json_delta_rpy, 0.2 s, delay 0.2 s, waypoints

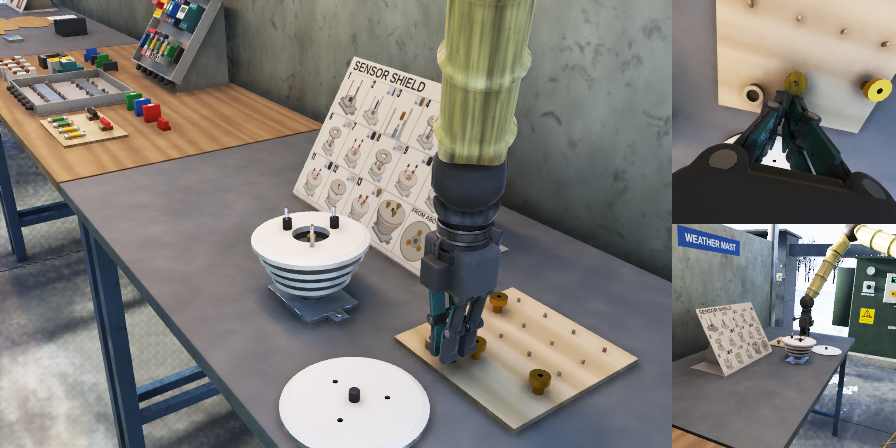R 561 -587 44, 0 0 -100, -50 -87 0, 7. Camera -137 -812 555, 78 44 -43, 49 -87 0

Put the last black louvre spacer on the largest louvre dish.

{"arm": {"position": {"x": 5.1, "y": 40.3, "z": 53.6}, "rotation": {"roll": 0.0, "pitch": 0.1, "yaw": 0.8}, "grip": 0.00}}
